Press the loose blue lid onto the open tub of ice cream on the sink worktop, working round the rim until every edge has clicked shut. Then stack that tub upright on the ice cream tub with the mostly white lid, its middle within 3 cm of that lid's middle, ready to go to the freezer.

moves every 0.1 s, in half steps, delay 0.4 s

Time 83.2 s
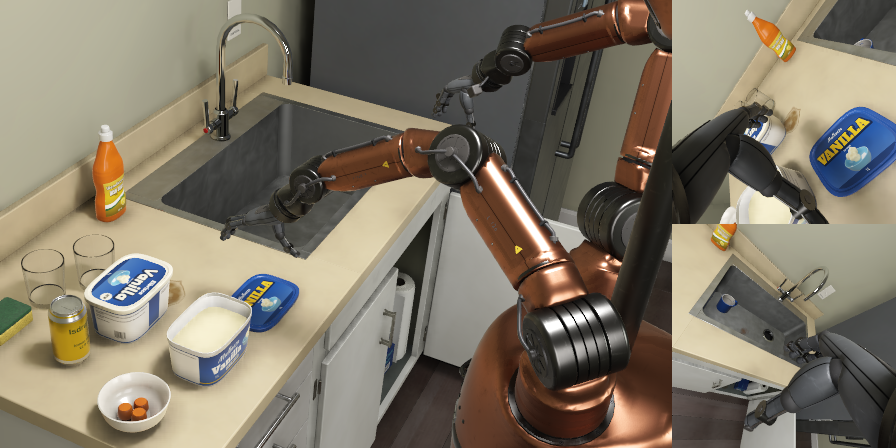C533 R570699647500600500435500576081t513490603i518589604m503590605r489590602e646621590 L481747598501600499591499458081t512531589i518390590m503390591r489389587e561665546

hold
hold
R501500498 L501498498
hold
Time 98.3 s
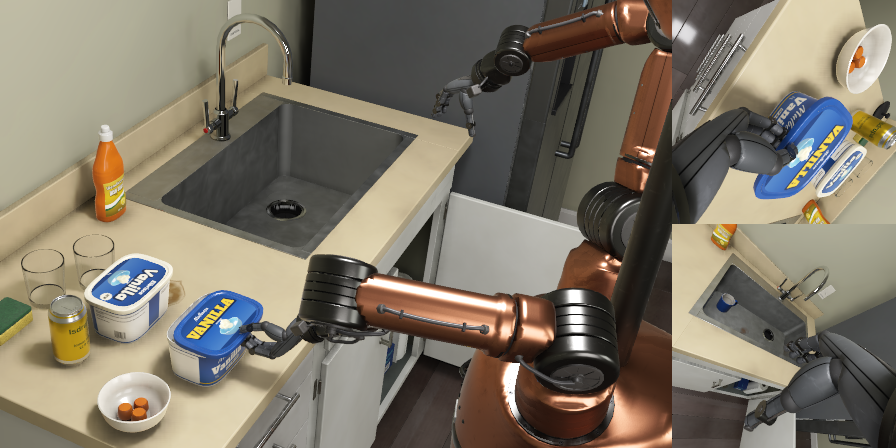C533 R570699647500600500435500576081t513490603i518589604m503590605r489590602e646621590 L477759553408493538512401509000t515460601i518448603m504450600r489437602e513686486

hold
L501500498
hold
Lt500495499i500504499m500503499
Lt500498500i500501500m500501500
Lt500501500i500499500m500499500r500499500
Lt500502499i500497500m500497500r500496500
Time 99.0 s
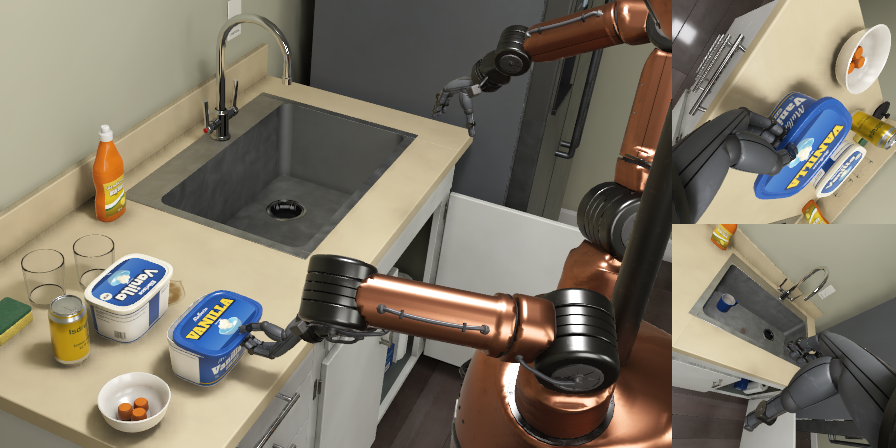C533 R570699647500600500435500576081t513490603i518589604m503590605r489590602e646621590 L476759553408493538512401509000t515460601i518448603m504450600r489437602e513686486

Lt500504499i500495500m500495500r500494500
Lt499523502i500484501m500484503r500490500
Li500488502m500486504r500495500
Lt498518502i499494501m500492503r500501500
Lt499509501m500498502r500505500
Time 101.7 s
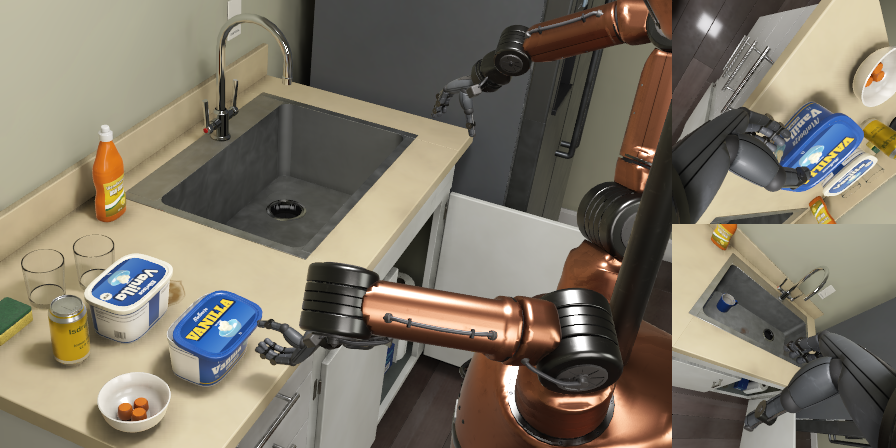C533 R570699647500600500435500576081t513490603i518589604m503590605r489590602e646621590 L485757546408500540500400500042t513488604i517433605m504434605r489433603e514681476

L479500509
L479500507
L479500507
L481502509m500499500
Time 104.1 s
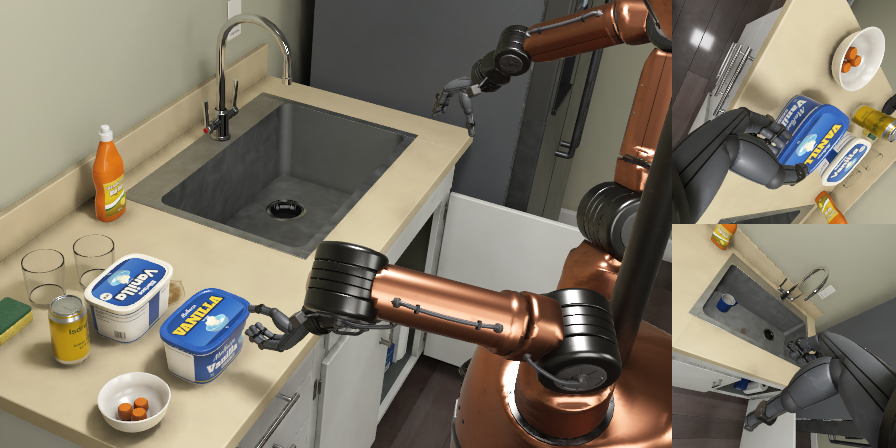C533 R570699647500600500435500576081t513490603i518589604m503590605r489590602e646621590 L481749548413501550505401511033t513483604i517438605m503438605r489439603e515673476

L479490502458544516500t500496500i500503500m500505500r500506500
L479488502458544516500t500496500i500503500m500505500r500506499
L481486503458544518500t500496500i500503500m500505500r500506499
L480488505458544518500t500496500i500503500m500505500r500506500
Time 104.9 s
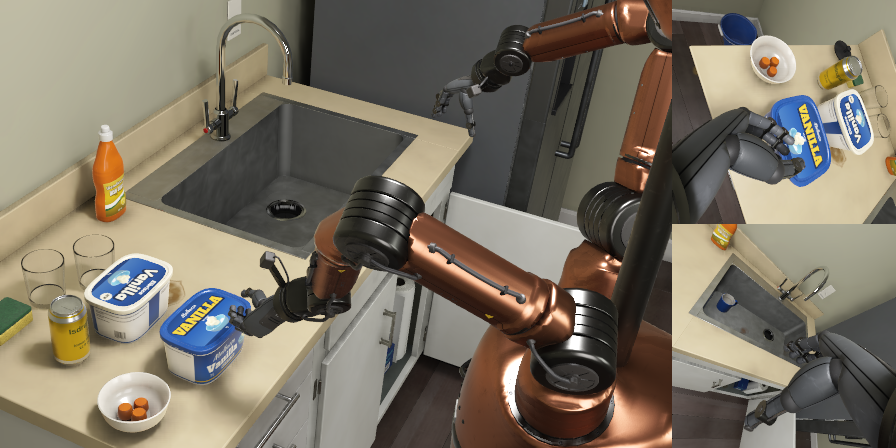C533 R570699647500600500435500576081t513490603i518589604m503590605r489590602e646621590 L475742550457529585550429550015t513476604i517446605m503451605r489453602e524652480

L484500506456544515500t500496500i500499500
L483502508457544513500t500496500
L485506508457542513500t500496500i500499500
L485508508456542515500t500496500i500499500
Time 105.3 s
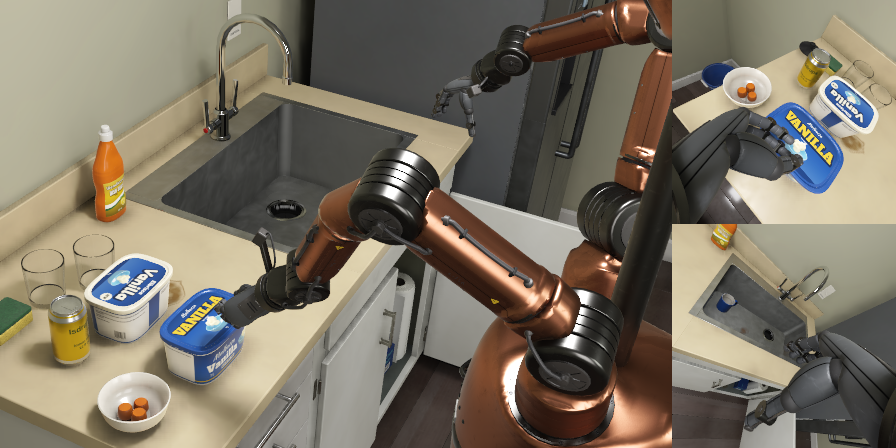C533 R570699647500600500435500576081t513490603i518589604m503590605r489590602e646621590 L471741552479553582573452549008t513471604i517445605m503457605r489457602e528647487

L485508508456544515500t500499500r500498500
L487508509457544513500t500495498i500503500m500502499r500499500
L488508507459542514500t500498500m501500500r500501500
L489508509459542514500i500504500m501500500r500501500
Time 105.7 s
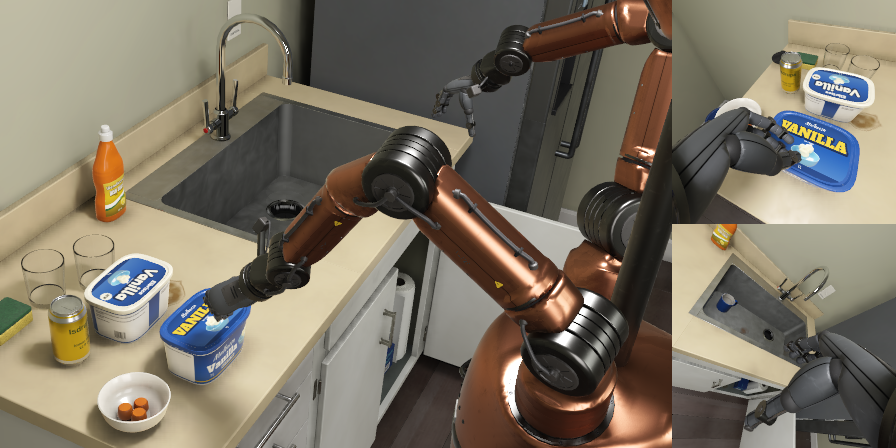C533 R570699647500600500435500576081t513490603i518589604m503590605r489590602e646621590 L468743553497576565591475533003t513466604i517444605m503458605r489458602e533644499

L489510509457544513500i500504500
L489510509459542514500i500504500
L490508508463536513500i500504501m499500500
L492506506471528509500i500504501
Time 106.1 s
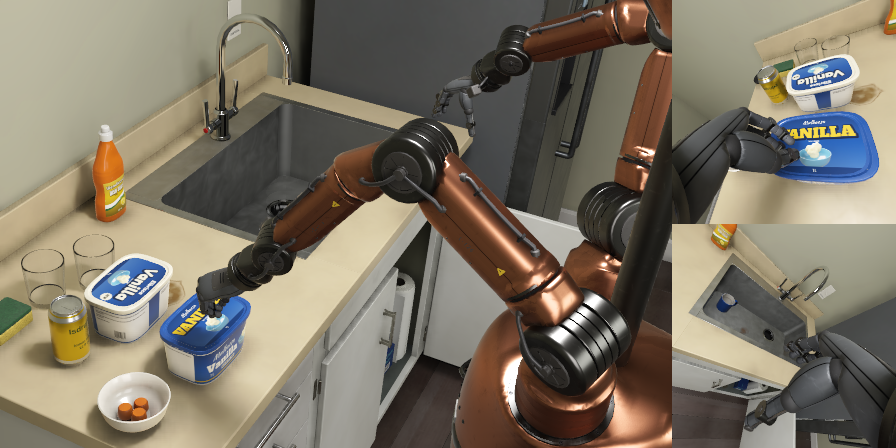C533 R570699647500600500435500576081t513490603i518589604m503590605r489590602e646621590 L466745554505593537599492507000t513464604i517446605m504458605r489458602e536647511

L497504503479520507500i500505500
L499502502488512505500i500507500
Lt500496499i500503499m500501499
L500500500t500492497i500505498m501503499
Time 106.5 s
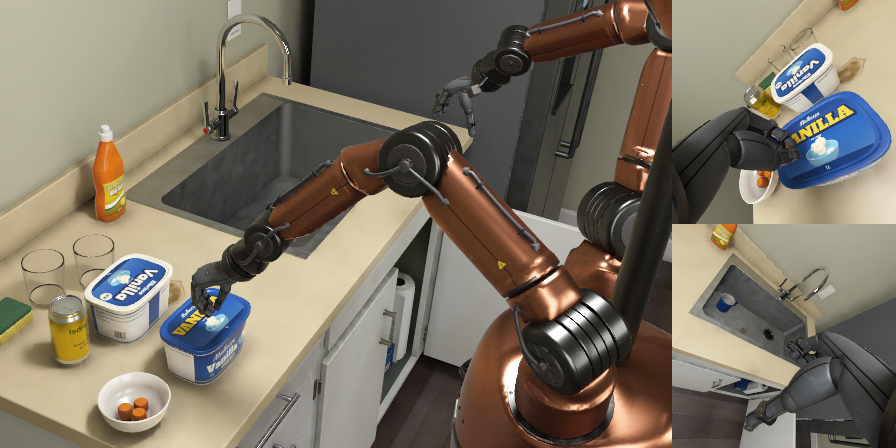C533 R570699647500600500435500576081t513490603i518589604m503590605r489590602e646621590 L463747555502600507598499479000t513464605i517450606m503458606r489458602e539651521

Lt500493498i500503498m501502499
Lt500495499i500502499
Lt500496499m500501499
Lt502496499i500498500m499500500
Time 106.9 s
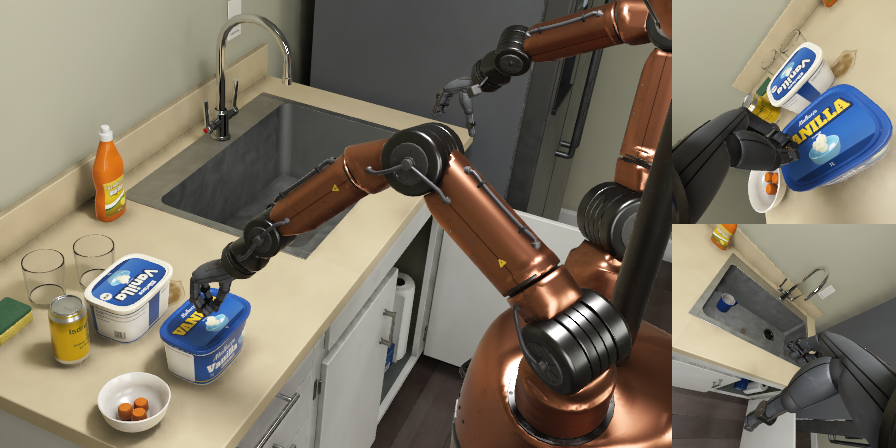C533 R570699647500600500435500576081t513490603i518589604m503590605r489590602e646621590 L463748555500600499596500472000t513463604i518455606m503458605r489458602e541653524

Lt519489495i501478502m499490504r499495502
Lt533479486i503451495m498456506r497475504
Lt536469475i504439483m500434495r496444497
Lt520465467i503452478m501432481r496436485
Lt502469470i501473482m502457478r499450479
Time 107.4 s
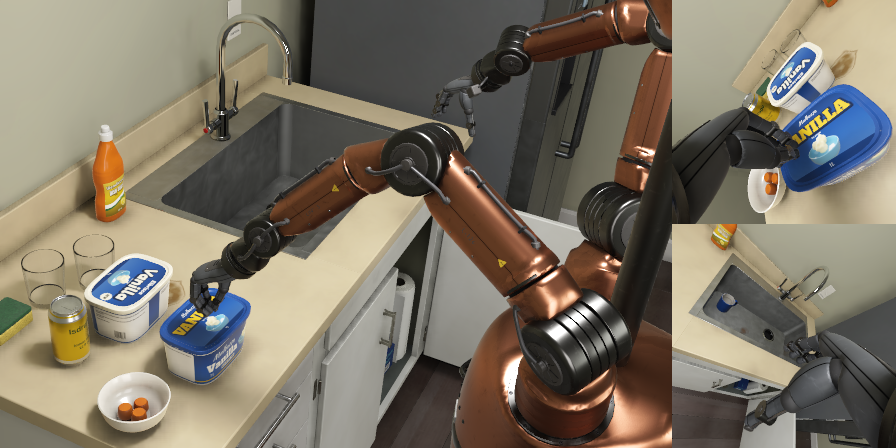C533 R570699647500600500435500576081t513490603i518589604m503590605r489590602e646621590 L463748555500600500596500472000t514461604i518452606m503458606r489458602e541653524

Lt494481482r501477485
Lt494493494i500502502m501495496
Lt499504505i498538516m500516509r501506505
Lt499514513i496573500m500564512r503542515
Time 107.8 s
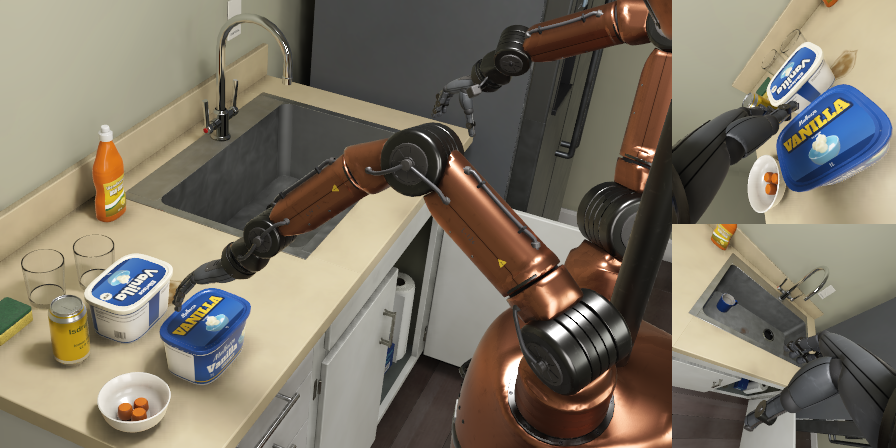C533 R570699647500600500435500576081t513490603i518589604m503590605r489590602e646621590 L463748555500600500596500472027t554427576i522389591m503386600r484398598e541653524

Lt491523518i496572469m501587481r505578494
Lt481525515i498542454m501567452r505573460
Lt483518510i499512468m501529452r502542451
Lt490510505
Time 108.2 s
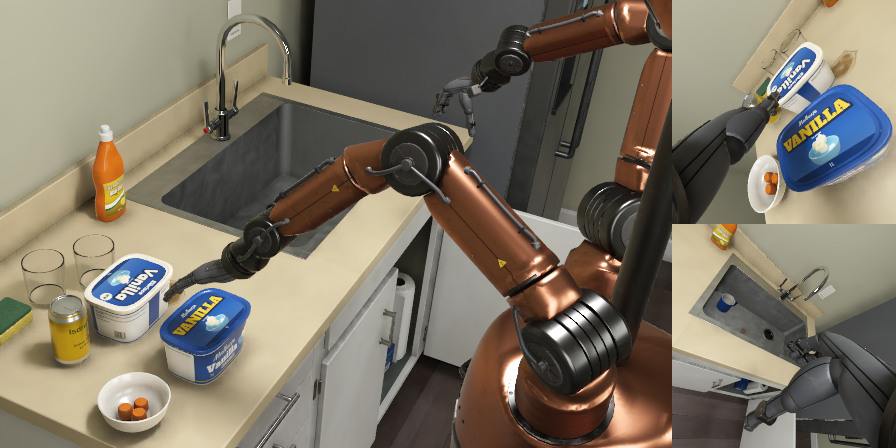C533 R570699647500600500435500576081t513490603i518589604m503590605r489590602e646621590 L463748555500600500596500472008t548417567i521406599m504387599r486388591e541653524

Lt497503501i500500495
Lt499502500i500500497r500500495
L501512502r500499496
L500534506m500499499
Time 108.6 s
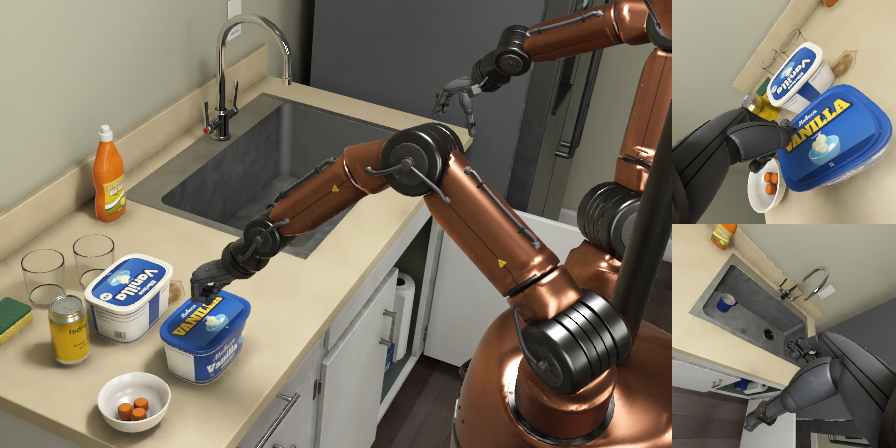C533 R570699647500600500435500576081t513490603i518589604m503590605r489590602e646621590 L463748555500600500596500472000t531442585i517465557m505467558r491469558e541653524

L501548511
L501552511
L500546508
L501536504
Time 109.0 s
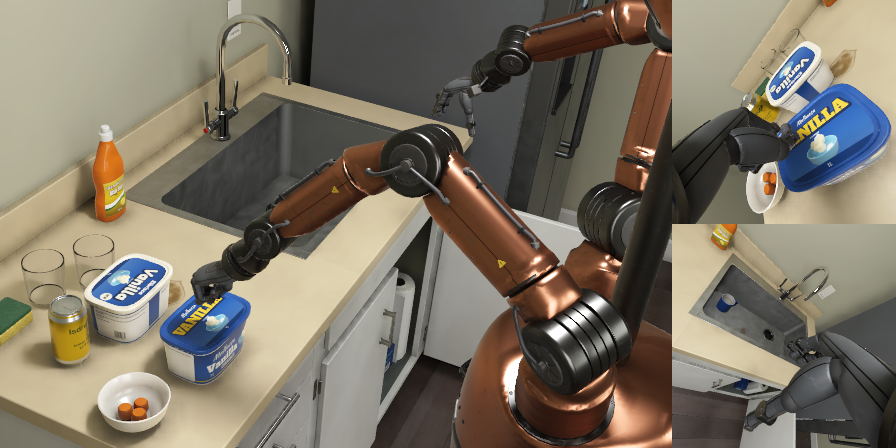C533 R570699647500600500435500576081t513490603i518589604m503590605r489590602e646621590 L463750555500600500596500472000t529445586i517465554m505467554r492469550e540653524

L502528501
L500524500
L500518500
hold
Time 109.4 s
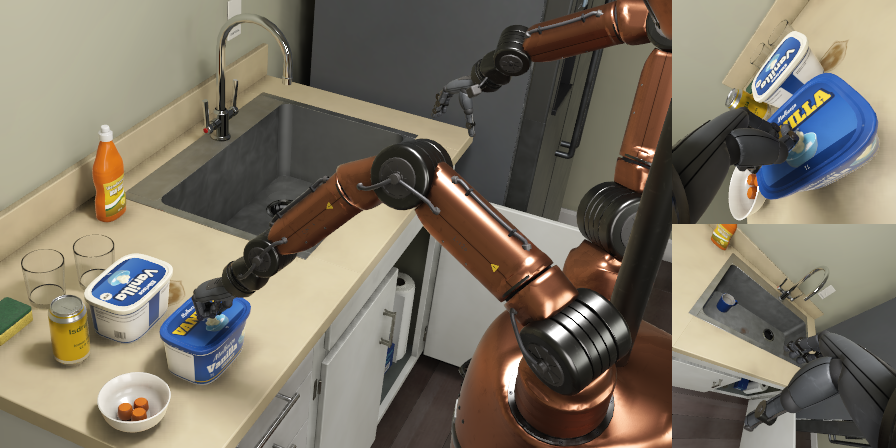C533 R570699647500600500435500576081t513490603i518589604m503590605r489590602e646621590 L463761557500600500596500472000t530445586i517465553m505466554r492469550e538662528

Lt499502503
Lt499503504
hold
Lt499504505
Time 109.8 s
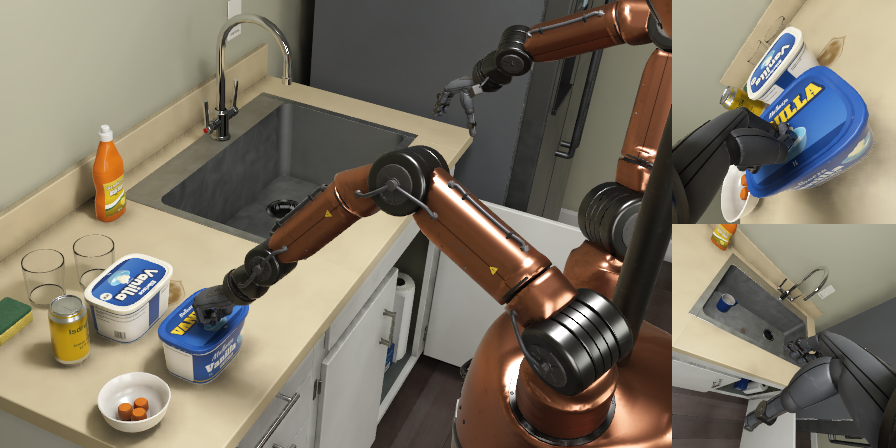C533 R570699647500600500435500576081t513490603i518589604m503590605r489590602e646621590 L463764558499600501596501472000t529443582i517465553m505466554r492469550e537664528

L502514499
L502518499t499505506
L503524497
L503528497t500506507
L503534497
L503538497t500507508
L504540495
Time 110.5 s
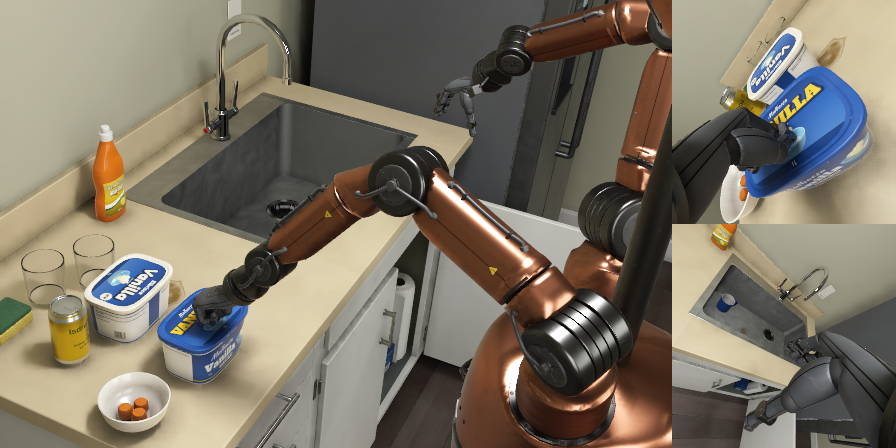C533 R570699647500600500435500576081t513490603i518589604m503590605r489590602e646621590 L463764558498600501596502472000t529443582i517465553m505466554r492469550e537665528

Lt500508509
hold
L503538497493500494500t500509510
hold
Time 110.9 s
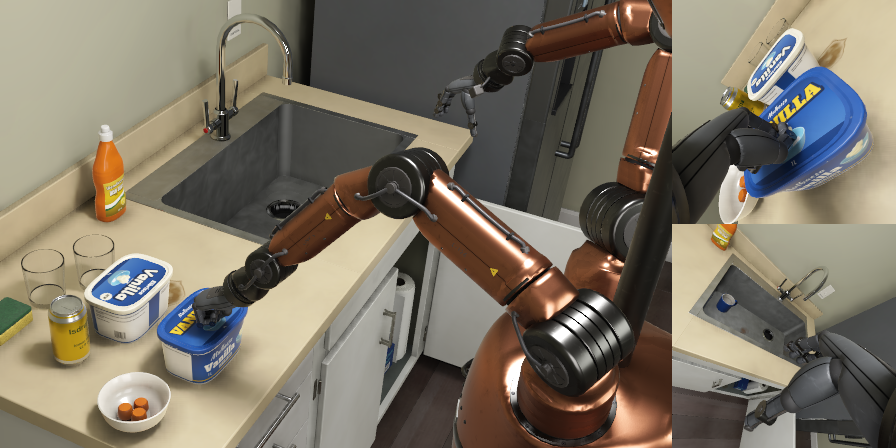C533 R571699647499600500435500576081t513490603i518589604m503590605r489590602e646621590 L463764558497600502596503472000t529443582i517465553m505466554r492469550e536665528

Lt500510511
L503540497
L503544497t499511511
L503546497t499511512
Lt499512512
L503532497
L493506502500500500500t500513513
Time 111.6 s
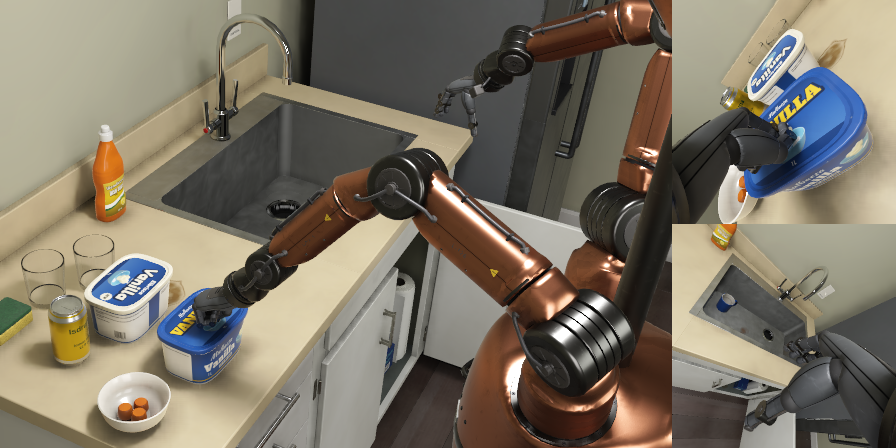C533 R571699647499600500435500576081t513490603i518589604m503590605r489590602e646621590 L463764558497600503596503472000t529443582i517465553m505466554r492469550e536665527

L493506502500500500500t500514513
Lt500512511
Lt501510508
hold
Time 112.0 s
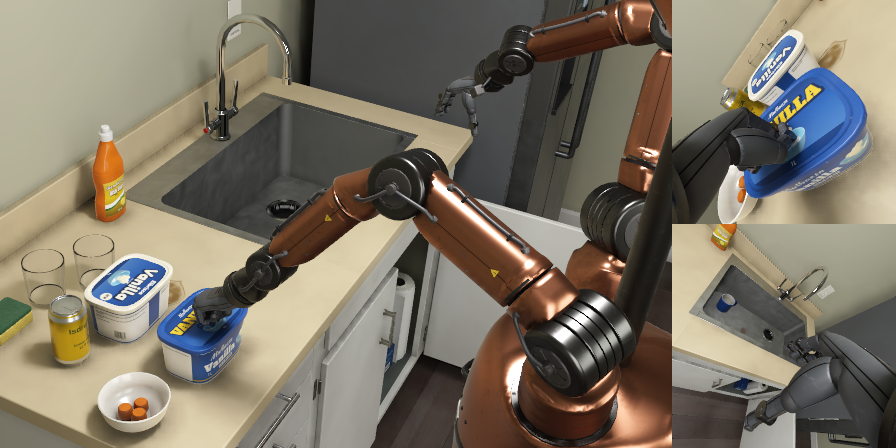C533 R571699647500600500435500576081t513490603i518589604m503590605r489590602e646621590 L462764558497600503596503472000t528444583i517465553m505466554r492469550e536664527

L502510499
L502498499t501509508
L504486499t501507506
L504478499
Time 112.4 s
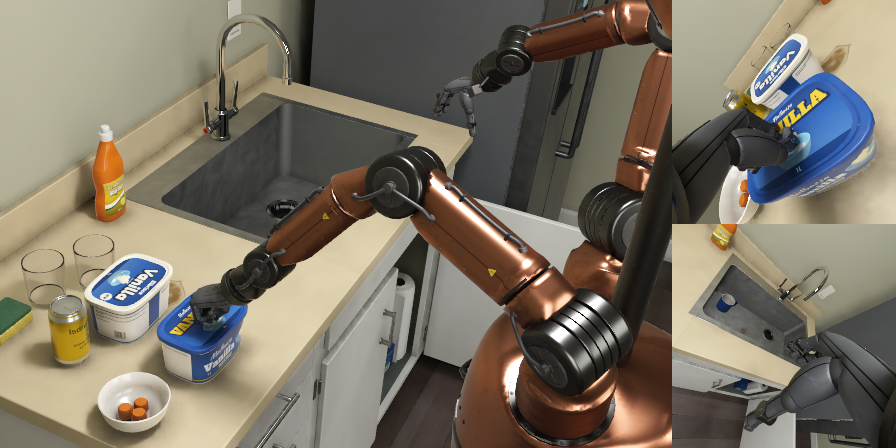C533 R570699647500600500435500576081t513490603i518589604m503590605r489590602e646621590 L461763559496600504596505472000t528447588i517465553m505466554r492469550e536664527

L502478499t501502501
L500484500t500493494
Lt500492492
Lt500493493
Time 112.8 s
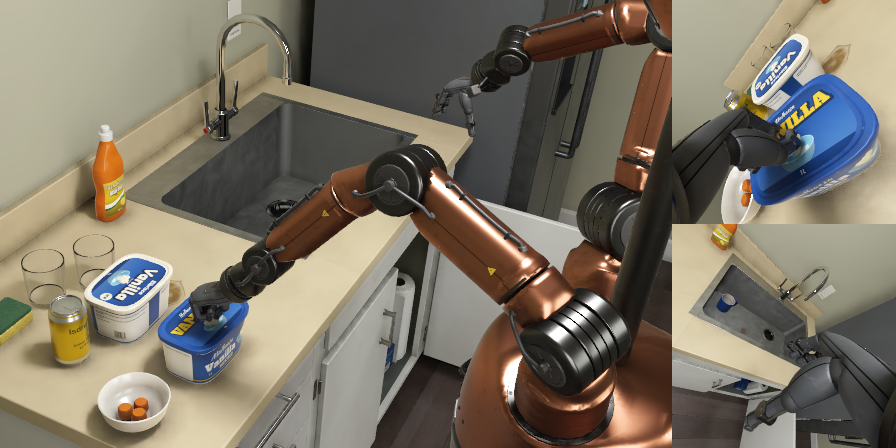C533 R570699647500600500435500576081t513490603i518589604m503590605r489590602e646621590 L461761559497600504596504472000t529452593i517465553m505466554r492469550e537663527

Lt500496496
L502502499498500499500
L505508495495500496500
L512508493495500495500
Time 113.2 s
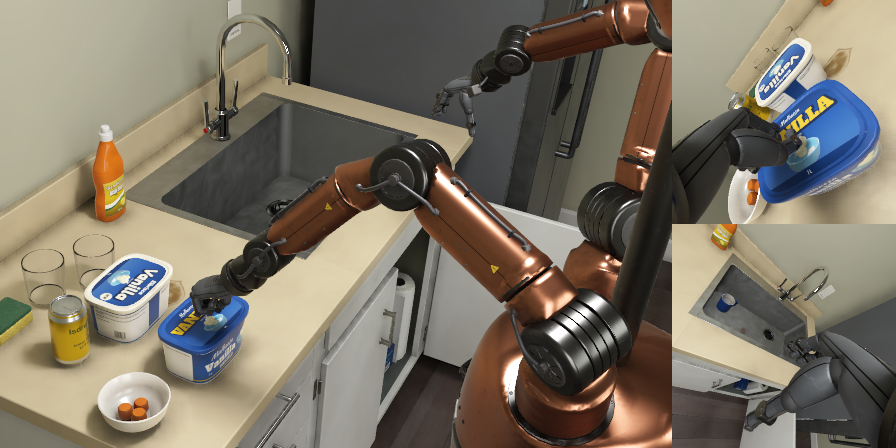C533 R570699647500600500435500576081t513490603i518589604m503590605r489590602e646621590 L461758559497600503596503472000t529448588i517465553m505466554r492469550e537661527

L524502488
L534500482
L539504479
L534514482
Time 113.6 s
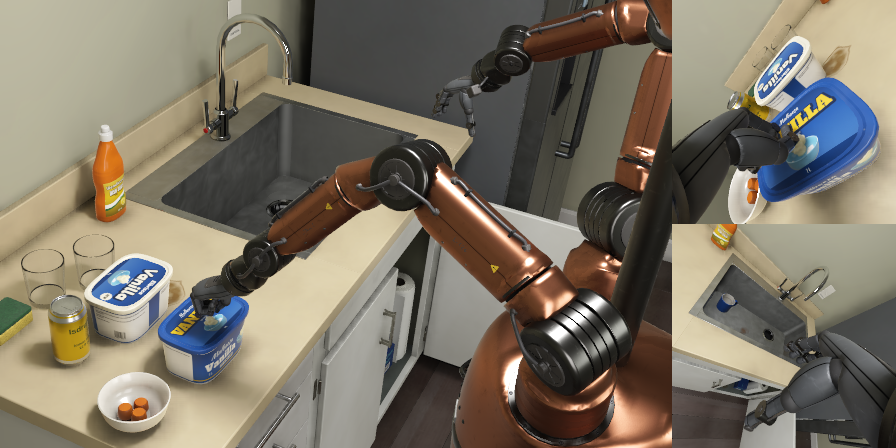C533 R570699647500600500435500576081t513490603i518589604m503590605r489590602e646621590 L462759558499600501596501472000t529446586i517465553m505466554r492469550e538661527

L517524490
L505530497
L500528500
L501524498
